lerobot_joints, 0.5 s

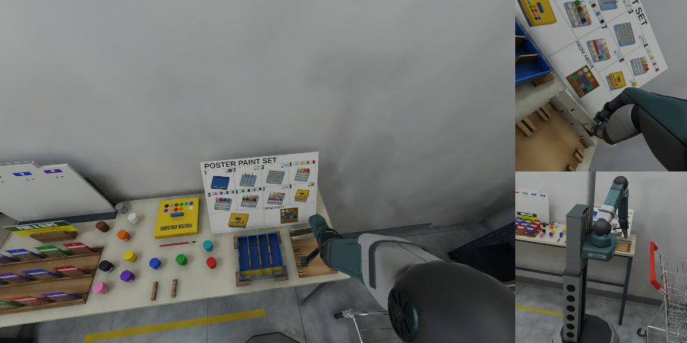R joints -75 41 119 -24 -22, 200 529 84, 26 10 -96, -5 99 9, 0, tips 16 41 124, 22 52 125, 5 54 124. Torso joints 729. Base. Head 83 52. Camera -51 248 825, 8 62 -78, 99 -12 0
{"j1.pos": -75.0, "j2.pos": 40.6, "j3.pos": 118.7, "j4.pos": -24.0, "j5.pos": -22.3, "grip.pos": 0, "thumb_x.pos": 15.6, "thumb_y.pos": 40.7, "thumb_z.pos": 123.6, "index_x.pos": 21.8, "index_y.pos": 52.2, "index_z.pos": 125.1, "middle_x.pos": 4.7, "middle_y.pos": 53.7, "middle_z.pos": 124.3, "t1.pos": 729.5, "forward.pos": 0.0, "left.pos": 0.0, "turn_left.pos": 0.0, "pan.pos": 83.0, "tilt.pos": 51.5}

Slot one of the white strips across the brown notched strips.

{"j1.pos": -75.3, "j2.pos": 40.6, "j3.pos": 118.8, "j4.pos": -24.2, "j5.pos": -22.2, "grip.pos": 1, "thumb_x.pos": 17.2, "thumb_y.pos": 58.3, "thumb_z.pos": 116.5, "index_x.pos": 20.1, "index_y.pos": 39.6, "index_z.pos": 119.6, "middle_x.pos": 4.9, "middle_y.pos": 49.2, "middle_z.pos": 121.6, "t1.pos": 729.5, "forward.pos": -20.3, "left.pos": 0.0, "turn_left.pos": 0.0, "pan.pos": 82.9, "tilt.pos": 51.5}
